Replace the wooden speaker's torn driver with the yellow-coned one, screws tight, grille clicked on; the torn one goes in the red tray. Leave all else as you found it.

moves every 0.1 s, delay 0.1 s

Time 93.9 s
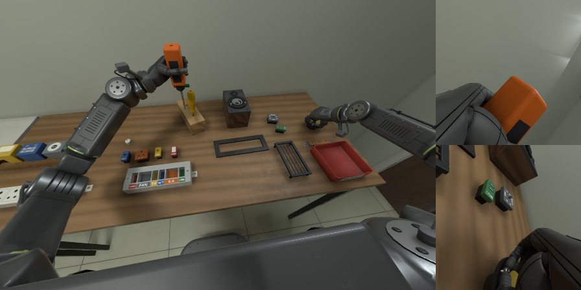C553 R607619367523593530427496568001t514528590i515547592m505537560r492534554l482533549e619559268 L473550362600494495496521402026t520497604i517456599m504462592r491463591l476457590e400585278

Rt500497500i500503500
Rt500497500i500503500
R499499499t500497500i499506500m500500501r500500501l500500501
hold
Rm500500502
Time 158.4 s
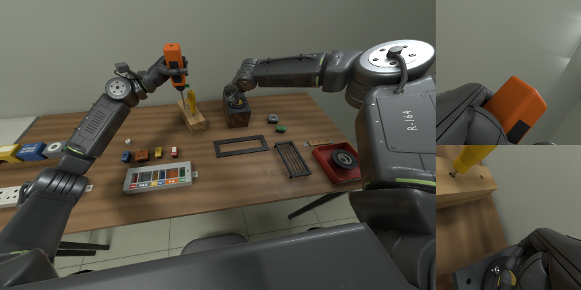C553 R514599384522596517439500579000t515531590i516544591m506537560r492534554l482533549e573533311 L473550362600494495496521402026t520497604i517456599m504462592r491463591l476457590e400585277

Rt500504500i500499500
R500499499t500500499
Rt500500499i500498499r500501499l500500499
Rm500500499r500501498
Rl500500498
R500490498m500500498r500500498
R500476498
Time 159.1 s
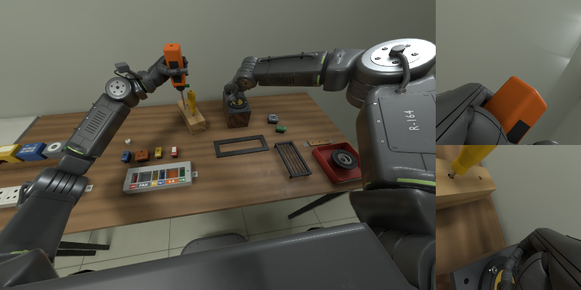C553 R514598384522596517439500579000t514533590i516543592m506537561r492534554l482533549e573533311 L473550362600494495496521402026t520497604i517456599m504462592r491463591l476457590e400585277

R500472498
R500480498
R501491499
hold
hold
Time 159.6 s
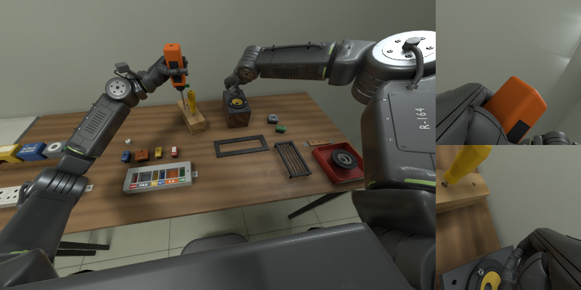C553 R514591384522596517439500579000t514533590i516543592m506537560r492534553l482533548e574530310 L473550362600494495496521402026t520497604i517456599m504462592r491463591l476457590e400585278

hold
R500499498
hold
B500496500
B500485500
B500470500
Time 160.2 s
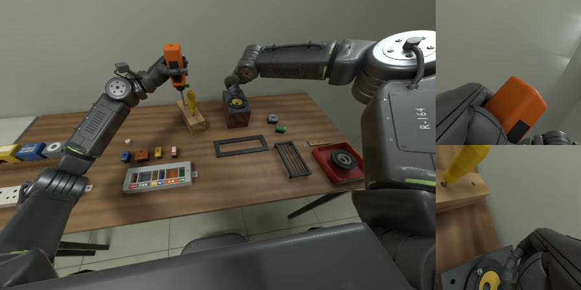C553 R514591384522596517439500579000t514533590i516543592m506537560r492534553l482533548e575530310 L473550362600494495496521402026t520497604i517456599m504462592r491463591l476457590e400585277

B500456499
B500446498
B500441499
B500441499
B500445499
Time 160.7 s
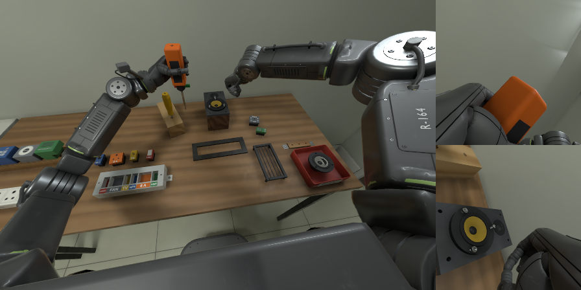C553 R514591384522596517439500579000t514533590i516543592m506537560r492534553l482533548e573530310 L473550362600494495496521402026t520497604i517456599m504462592r491463591l476457590e399585277

B500454499
B500466500
B500481500
hold
hold
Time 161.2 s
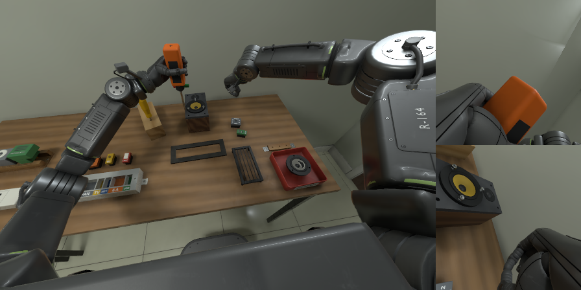C553 R513591384521596517439500579000t514533590i516543592m506537560r492534553l482533548e572530310 L472550362600494495496521402026t520497604i517456599m504462592r491463591l476457590e398585277

hold
hold
hold
hold
hold
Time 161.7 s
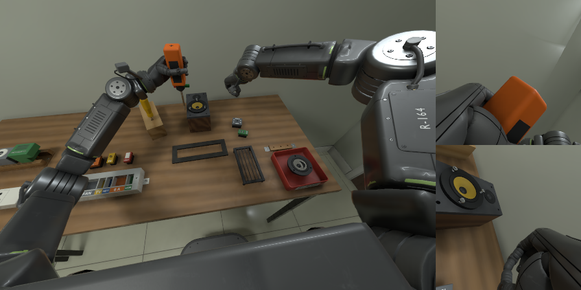C553 R514591384522596517439500579000t514533590i516543592m506537560r492534553l482533548e574530310 L473550362600494495496521402026t520497604i517456599m504462592r491463591l476457590e400585277

hold
hold
Rt500499503i499503504
Rt500490510i497516512m500500501
Rt498473515i496534514r500500501
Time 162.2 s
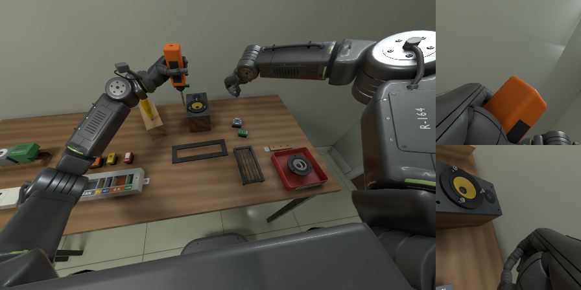C553 R514591384522596517439500579000t514532592i515544594m506537560r492534553l482533548e574530310 L473550362600494495496521402026t520497604i517456599m504462592r491463591l476457590e400585277

Rt498463511i497538508m499500502r500500502l500500501
Rt499471504i500530500
Rt500481498l500500501
Rt500491497m500500501l500500501
hold
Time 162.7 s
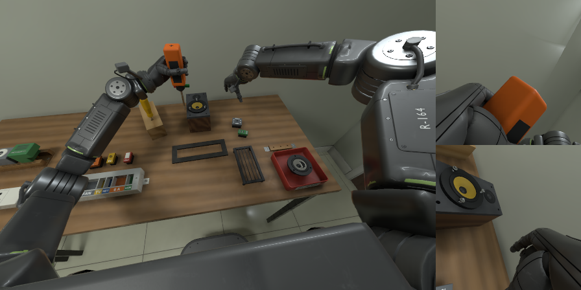C553 R514591384522596517439500579058t513492604i513588604m505537562r492534555l482533549e574530310 L473550362600494495496521402026t520497604i517456599m504462592r491463591l476457590e400585277

Rt500497499i500501500
R499498498499500502500t500507501i500492501 L500500502500498500500
R496496498496501507500t500514502i500486502 L501504516500492500500
R493493498493502514500t500516501i500485501 L501508531500485500500
R491491498491503518500t500513500i500488500 L502511541500480501500
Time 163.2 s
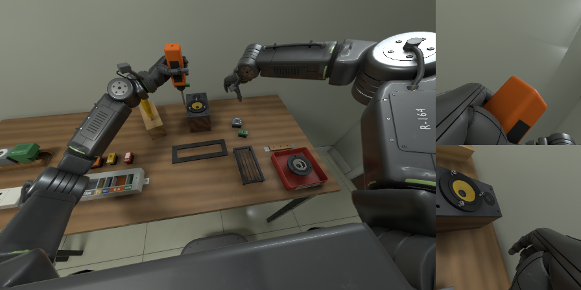C553 R513590384518597514439499580046t513499605i513578606m505537562r492534555l482533550e575531310 L473550365600493500501521402026t520497604i517456599m504462592r491463591l476457590e401585278

R490490497489503520500t500511500i500489500 L502511542500479501500
R489490497489503520500t500513500i500489500 L501507528500485501500
R488490496489503520500t500512500i500488500 L500503514
R488490496489503520500t500510500i500488500
R488490496489503521500t500509500i500489500
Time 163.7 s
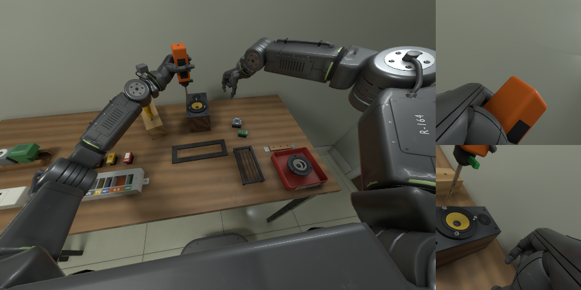C553 R507586382487599497444495583016t513519605i513559606m505537562r492534555l482533550e577536310 L474554379598494521521521405026t520497604i517456599m504462592r491463591l476457590e405582282

R489491497489503521500t500508500i500494500
R489491497489503521500t500504500i500496500e501516502
R489492497489503520500e500514501
R489492497489504520500t500501499i500497499m500500499
R488492496490504520500t500502500i500500499m501500500
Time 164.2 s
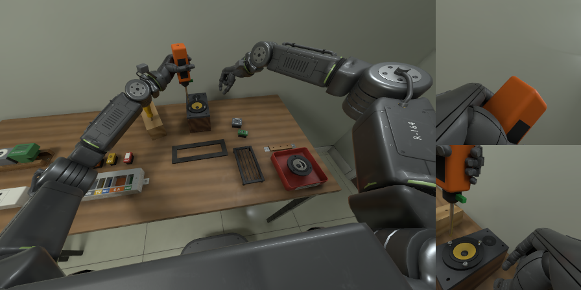C553 R501582381458589483450493586006t513525605i513551606m505537562r492534555l482533550e579542310 L474554379598494521522521405026t520497604i517456599m504462592r491463591l476457590e404582282

R488492496490503520500m500500501
R488492496489503521500i500501500m500500501
R488492496489503521500
R488492496489503521500
R488492496489503520500
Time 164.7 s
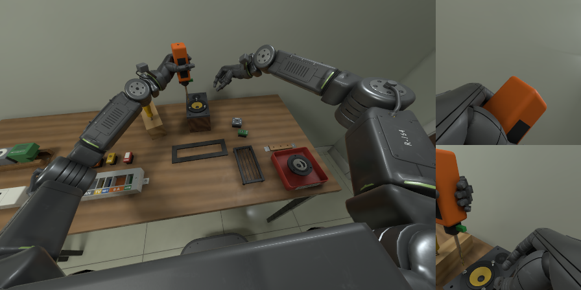C553 R495578380433569473457493590005t513527605i513551605m505537563r492534555l482533550e579551310 L474554379598494521522521405026t520497604i517456599m504462592r491463591l476457590e404582283

R487493496489503520500
R487493496489503520500
R487493495489503521500
R487492495489503521500
R487493495489503521500
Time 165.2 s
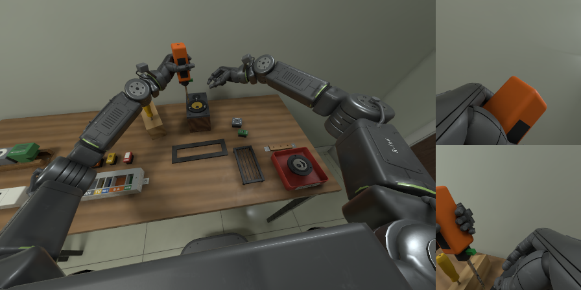C553 R490575379416544467462496592004t513527605i513551605m505537563r492534555l482533550e579558310 L474554379598494521522521405026t520497604i517456599m504462592r491463591l476457590e404582283

R487493495489504520500e491531497
R487494495489504520500e489534496
R488494495490503519500e487534495
R492496497493502514500
R496497498
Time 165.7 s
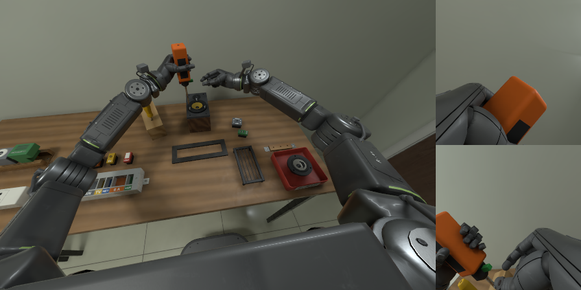C553 R484572377406511467467500594004t513527605i513551605m505537563r492534555l482533550e575573308 L474555379598494521522521405026t520497604i517456599m504462592r491463591l476457590e405582282

hold
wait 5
L501498499
hold
hold
hold
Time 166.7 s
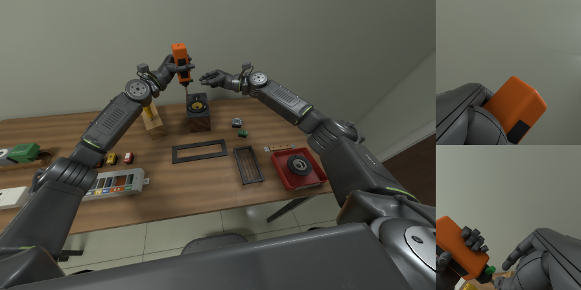C553 R483572377406509467467500594004t513527605i513551605m505537563r492534555l482533550e575574308 L474555379598494521522521405026t520497604i517456599m504462592r491463591l476457590e405582283

R494499497
R489499495
R486499494
R486499494
R487499495
R488498495
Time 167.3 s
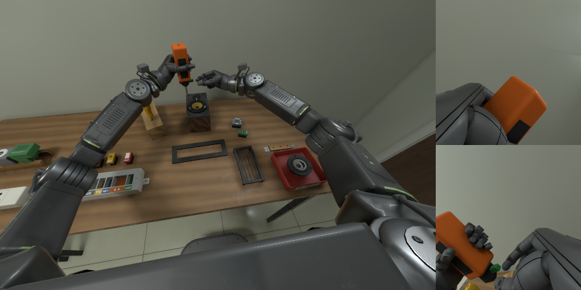C553 R479572376406509467467500594004t513527605i513551605m505537563r492534555l482533550e573574309 L474554379598494521522521405026t520497604i517456599m504462592r491463591l476457590e405582283

R490498495
R490498494 L501499498500500500500
hold
R498499498
R505499500
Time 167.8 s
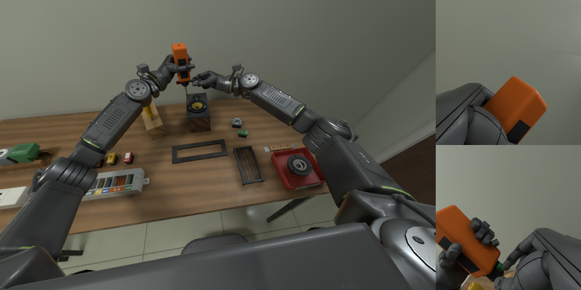C553 R475571375406509468467500595004t513527605i513551605m505537563r492534555l482533550e571574309 L474555379598494521522521405026t520497604i517456599m504462592r491464591l476457590e405582282

R513499503
R521499505i500501501
R525499506
R519500504
R510499502i500499500
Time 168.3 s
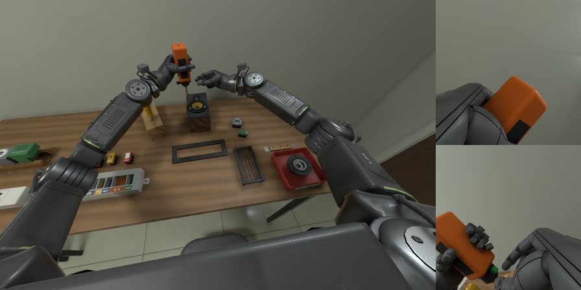C553 R482571377406509467467500595005t513527605i513552606m505537563r492534555l482533550e574575308 L474555379598494521522521405026t520497604i517456599m504462592r491464591l476457590e405582283

hold
hold
R500499498
hold
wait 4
R510507494504503493500 L500500497500499500500
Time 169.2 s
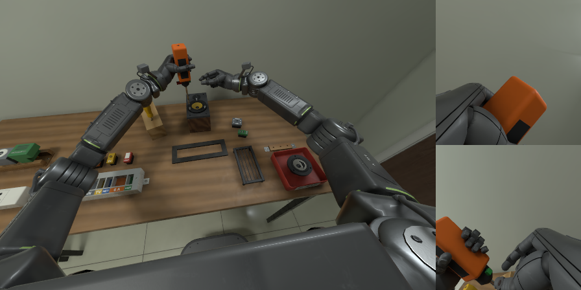C553 R483572378406509467467500594005t513527605i513551606m505537563r492534555l482533550e574575308 L474555379598494521522521405026t520497604i517456599m504462592r491464591l476457590e405582283

R520514489507507487500 L499501496500498499500
R527519486510509483500e539480488
R527521485511509481500
R521522485511509480500
R514522486510509481500
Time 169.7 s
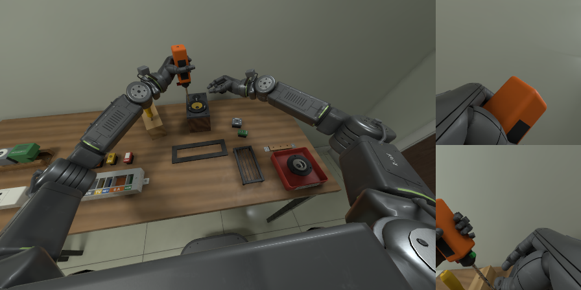C553 R492580373408534481478494597004t513527605i513551606m505537563r492534555l482533550e588566304 L473555378597493523524521405026t520497604i517456599m504462592r491464591l476457590e404583282

R506518487509508484500
R496514488507505488500
R494512489506504490500
R494511490505504490500
R492513490506506487500
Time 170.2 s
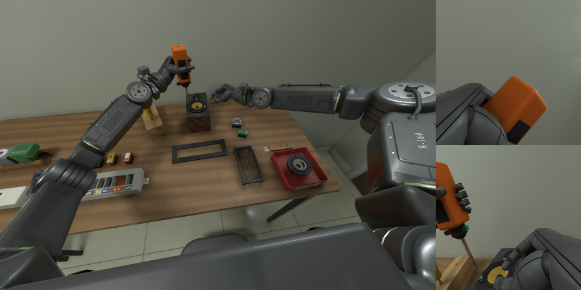C553 R491587369414551493485487598004t513527605i513551606m505537563r492534555l482533550e586540306 L473555379597493523524521405026t520497604i517456599m504462592r491464591l476457590e404583282

R487517490508509483500e440435511
R480521489511511480500e440457510
R477525489511510480500e447480510
R482522491508507485500e462493508
R490514494504503491500e477501506
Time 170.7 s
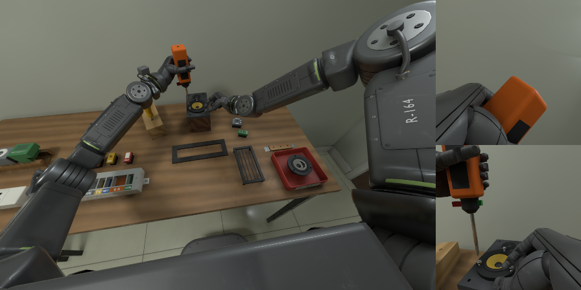C553 R484596366429569511493477597004t513527605i513551606m505537563r492534555l482533550e565522310 L474555379597493523524521405026t520497604i517456599m504462592r491464591l476457590e404582282

hold
hold
hold
hold
hold
L503499506
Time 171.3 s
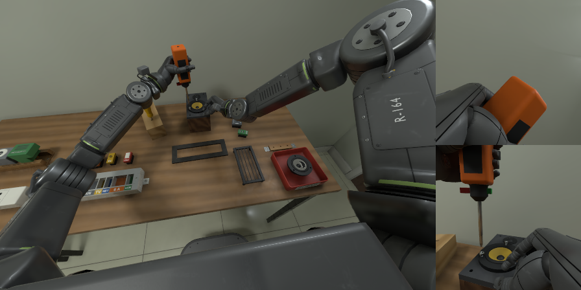C553 R483598366431571512492476597004t513527605i513551606m505537563r492534555l482533550e563522311 L473555378597493523524521405026t520497604i517456599m504462592r491464591l476457590e404582282

L506498514
R500499499 L509498520
L509499522
L509499522
L509499522
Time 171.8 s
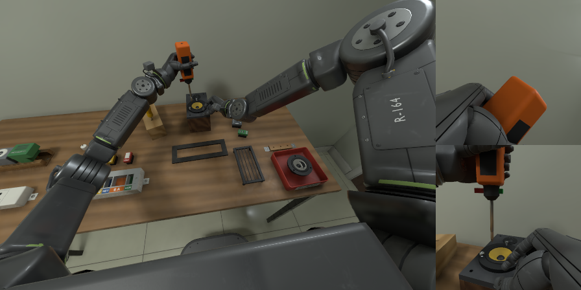C553 R483598366431571512492476597004t513527605i513551606m505537563r492534555l482533550e563522311 L476555386597493522523521405026t520497604i517456599m504462592r491464591l476457590e414584287

L509498522
L509498521
L506498514
hold
L501498500
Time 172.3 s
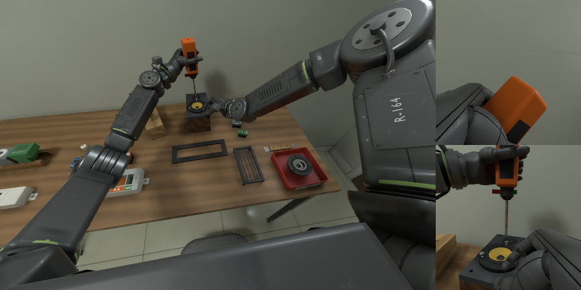C553 R483598365431571512493476597004t513527605i513551606m505537563r492534555l482533550e562522310 L479555394597493522523521405026t520497604i517456599m504462592r491464591l476457590e424582292

hold
hold
hold
L500500499503500501500
L499503499505501502500
L500505498
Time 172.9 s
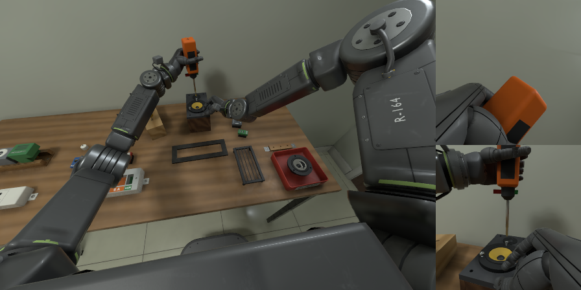C553 R483598366431571512492476597004t513527605i513551606m505537563r492534555l482533550e563522311 L479555395597493522524523405026t520497604i517456599m504462592r491464591l476457590e426582292

L500506498
L500506498
L500506498
L501503497
L501501496
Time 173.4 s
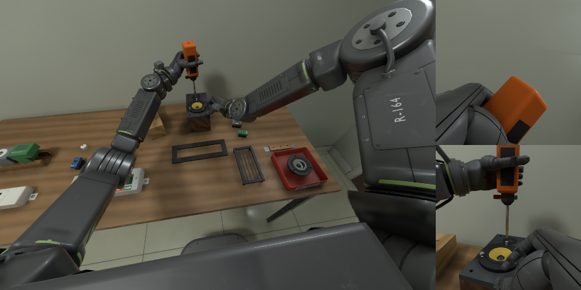C553 R483598366431571512492476597004t513527605i513551606m505537563r492534555l482533550e563522311 L479559395597493521523526406026t520497604i517456599m504462592r491464591l476457590e428584292

L502499495
hold
hold
L500497498
L500491498
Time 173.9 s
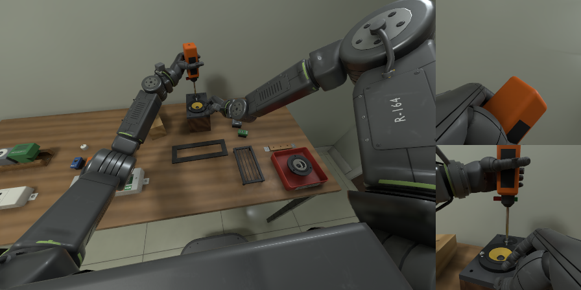C553 R483598366431571512492476597004t513527605i513551606m505537563r492534555l482533550e563522311 L480559394597493521522526406026t520497604i517456599m504462592r491464591l476457590e427585291

L500485498
L499486498
hold
hold
hold
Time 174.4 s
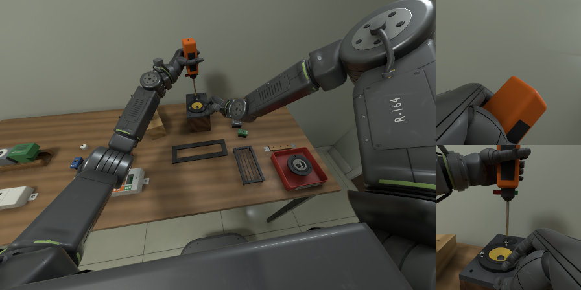C553 R483598366431571512492476597004t513527605i513551606m505537563r492534555l482533550e563522311 L479555394597493521522525406026t520497604i517456599m504462592r491464591l476457590e426583292

hold
R500506498
R499513498500501499500
R499517498
R499516498500501499500 L500498498
R499510498
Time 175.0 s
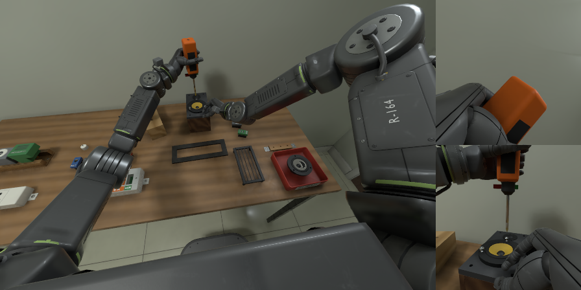C553 R483602365432572513493476597004t513527605i513551606m505537563r492534555l482533550e561525312 L479555394597493521522525406026t520497604i517456599m504462592r491464591l476457590e426583292

hold
Ri499501500 L500501499501500500500
L501503500502500500500
L501506500
L500508500
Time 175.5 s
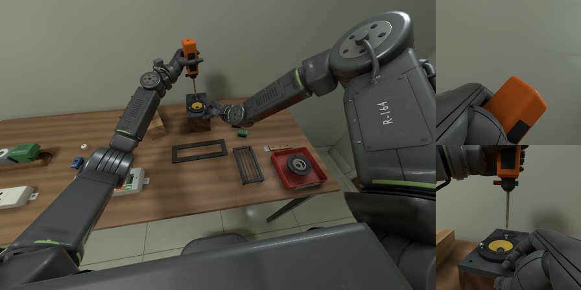C553 R483603366431571514494475597005t513527605i514552606m505537563r492534555l482533550e561526313 L480556394597493521522527406026t520497604i517456599m504462592r491464591l476457590e428584292

L500510500
Ri498500500 L500511499
hold
L499504499
hold
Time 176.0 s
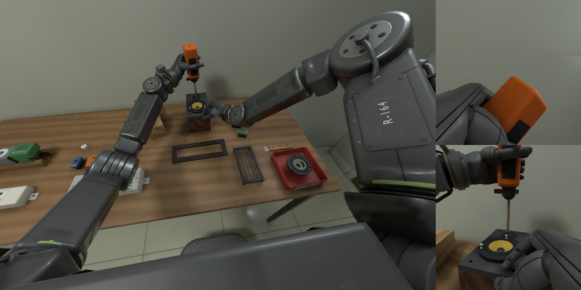C553 R483602366431571514494475597005t513527605i513552605m505537563r492534555l482533550e561526313 L480560394597492521523527406026t520497604i517456599m504462592r491464591l476457590e429586292

L500500500
L500500500e499496502
Le498497501
hold
hold
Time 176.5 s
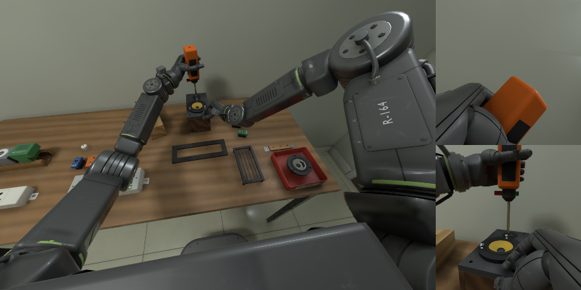C553 R483602366431571514494475597005t513527605i513552605m505537563r492534555l482533550e561526313 L480560394597493521523527406026t520497604i517456599m504462592r491464591l476457590e429586292

L500500499
hold
Ri498500500
L500500500
hold
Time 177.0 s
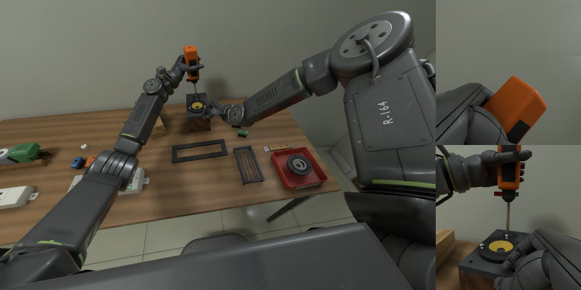C553 R483602366431571514494475597005t513527605i513552605m505537563r492534555l482533550e561526313 L480560394597493521523527406026t520497604i517456599m504462592r491464591l476457590e429586292

hold
L500500499
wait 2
L500500500
hold
L500500500
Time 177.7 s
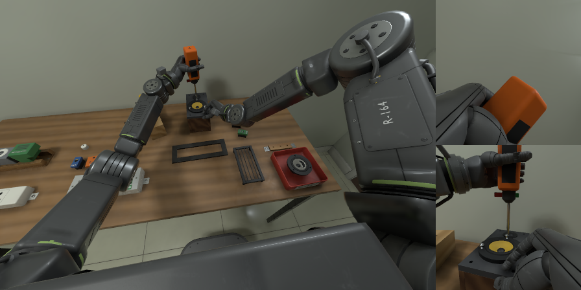C553 R483602366431571514494475597005t513527605i513551605m505537563r492534555l482533550e561526313 L480561394597493521523527406026t520497604i517456599m504462592r491464591l476457590e429586292

L500500499
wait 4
Ri498501499
hold
hold
Ri498499500
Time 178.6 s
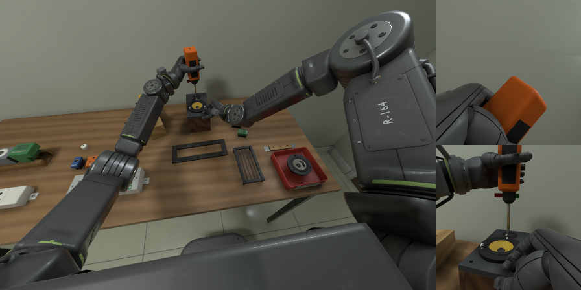C553 R483602366431571514494475597005t513527605i513552605m505537563r492534555l482533550e561526313 L480561394597493521523527406026t520497604i517456599m504462592r491464591l476457590e429586292

Ri499498500m500500499
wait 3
L500493499
L500486499
L500480499
L500480499
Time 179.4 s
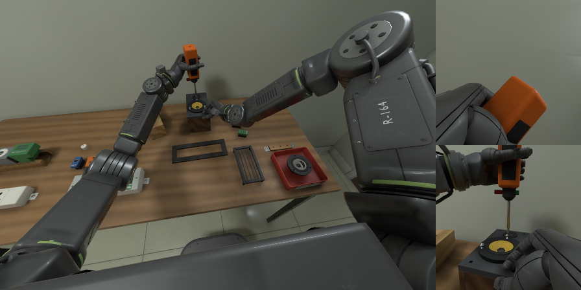C553 R483602366431571514494475597005t513527605i513552605m505537562r492534555l482533550e561526313 L480559394597492521523527406026t520497604i517456599m504462592r491464591l476457590e428585292

Ri499498501 L500486499
hold
Ri498499501
L500499500
Ri498500500 L500499500
Ri498501500
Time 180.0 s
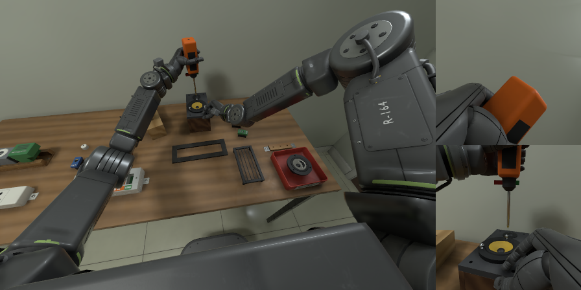C553 R483602366431571514494475597004t513527605i513551606m505537562r492534555l482533550e561526313 L480554394597493521523527406026t520497604i517456599m504462592r491464591l476457590e427583293

hold
hold
L499500500
Ri498501500
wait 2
Ri498502499 L500502500499500500500
L500504500498500500500
Ri498501499 L500507500
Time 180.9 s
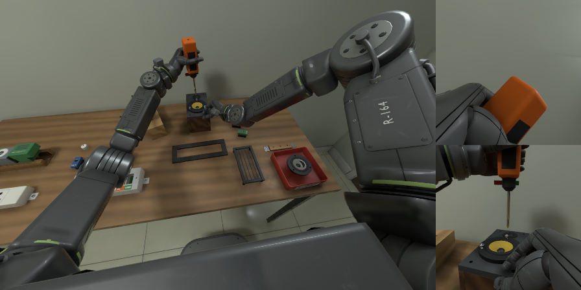C553 R483602366431571514494475597005t513527605i513552605m505537562r492534555l482533550e561526313 L479555394597492521523527406026t520497604i517456599m504462592r491464591l476457590e427583293

L500509499
Ri498500500 L500510499
L501510499
Ri498499500 L501507499499500500500
L501504499
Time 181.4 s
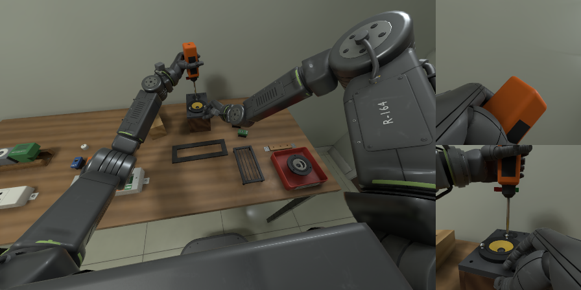C553 R483602366431571514494475597005t513527605i513552605m505537562r492534555l482533550e561526313 L480559394597493521523526406026t520497604i517456599m504462592r491464591l476457590e428585292

L500502499
hold
hold
hold
L500500499
Ri498499501
